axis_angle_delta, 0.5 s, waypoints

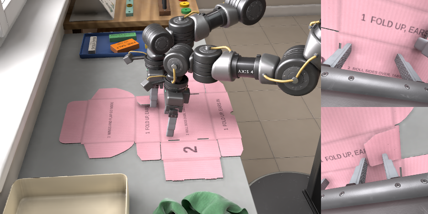R 552 -64 26, 10 3 -99, -6 -100 -4, 36. L 515 41 16, 15 -1 -99, -7 -100 0, 100. Base. Camera 632 1035 775, -8 -81 -58, -99 11 -3

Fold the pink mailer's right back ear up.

right position: 0.2 -1.4 4.1; rotation: 0.03 1.00 -0.03 1.5
left position: 0.0 0.1 -1.4; rotation: 0.83 0.56 0.05 0.3; gripper: 10.0
base: 0.0 0.0 0.0
